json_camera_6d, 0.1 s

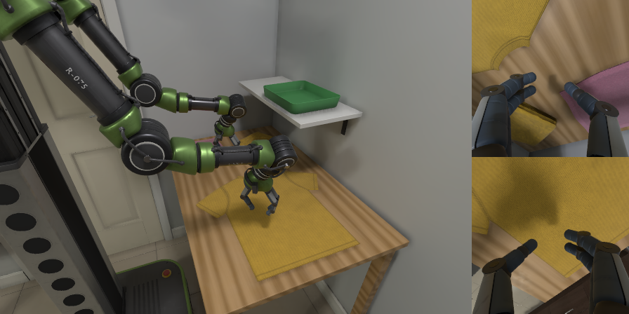R 81 168 821, 11 83 55, 94 9 -33, 42, tips 0 -29 145, 12 30 146, -12 30 146. L -37 -26 1143, 11 83 55, -94 -9 34, 44, tips 0 31 146, 12 -30 147, -12 -30 147. Base. Camera 1457, -3 -85 -52
{"right": {"position": [0.081, 0.168, 0.821], "rotation": [0.321, -0.552, 0.770, 0.941, 0.091, -0.327], "gripper": 0.042, "thumb": [0.000, -0.029, 0.145], "index": [0.012, 0.030, 0.146], "middle": [-0.012, 0.030, 0.146]}, "left": {"position": [-0.037, -0.026, 1.143], "rotation": [-0.329, 0.552, -0.766, -0.937, -0.094, 0.335], "gripper": 0.044, "thumb": [0.000, 0.031, 0.146], "index": [0.012, -0.030, 0.147], "middle": [-0.012, -0.030, 0.147]}, "base": [0.000, 0.000, 0.000]}

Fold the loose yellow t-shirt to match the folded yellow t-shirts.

{"right": {"position": [0.080, 0.175, 0.811], "rotation": [0.508, -0.532, 0.678, 0.851, 0.187, -0.491], "gripper": 0.027, "thumb": [0.000, -0.018, 0.142], "index": [0.012, 0.021, 0.144], "middle": [-0.012, 0.021, 0.144]}, "left": {"position": [-0.044, -0.017, 1.128], "rotation": [-0.524, 0.529, -0.668, -0.842, -0.202, 0.500], "gripper": 0.028, "thumb": [0.000, 0.025, 0.145], "index": [0.012, -0.026, 0.146], "middle": [-0.012, -0.026, 0.146]}, "base": [0.000, 0.000, 0.000]}
